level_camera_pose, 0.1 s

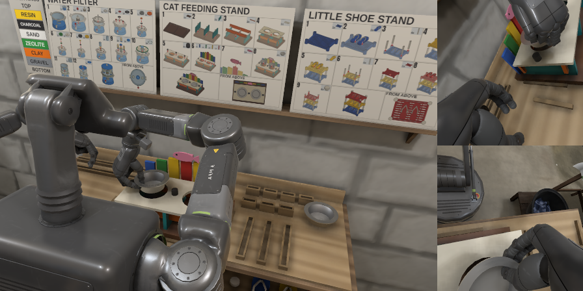R -234 581 823, 35 90 24, -79 42 -43, 0, tips 14 39 124, 23 51 125, 5 53 125, -10 42 56, -22 41 51. L -437 560 892, 0 100 0, -88 0 -48, 38, tips 15 -20 124, 23 -73 125, 7 -73 126, -10 -40 66, -21 -40 60. Base. Camera 1510, 2 47 88, 100 -3 0
R442645456535590524421542457000t500500500i500500500m500500500r500500500l500500500 L391640473500600500412500452038t500500500i500500500m500500500r500500500l500500500 B500500500

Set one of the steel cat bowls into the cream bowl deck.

R442645456535590525421542456000t504520492i498491497m500491496r500499500 Lt500501500l499500500
